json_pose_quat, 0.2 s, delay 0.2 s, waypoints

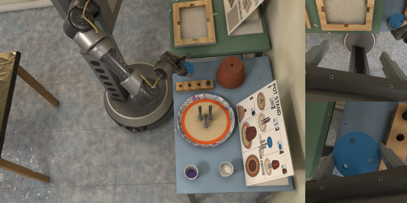R 431 -94 63, 37 31 -88, 64 -77 0, 88. L 361 140 414, 0 0 -100, 0 -100 0, 110. Camera 660 -912 1549, -23 37 -90, 97 21 -16
{"right": {"position": [0.431, -0.094, 0.063], "rotation": [0.085, -0.910, -0.332, -0.232], "gripper": 0.088}, "left": {"position": [0.361, 0.140, 0.414], "rotation": [0.000, 1.000, 0.000, 0.000], "gripper": 0.110}}

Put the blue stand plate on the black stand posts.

{"right": {"position": [0.487, -0.194, 0.162], "rotation": [0.085, -0.912, -0.328, -0.233], "gripper": 0.078}}
